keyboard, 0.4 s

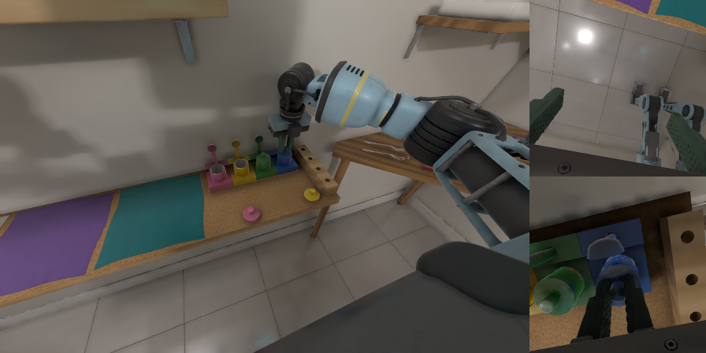R 67 353 474, -4 99 10, 95 0 33, 15. L -401 202 -10, 0 100 0, 94 0 35, 110. Base. Head -20 46. Camera 442, 0 72 70, 100 0 0

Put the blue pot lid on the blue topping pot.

R> f10 x15
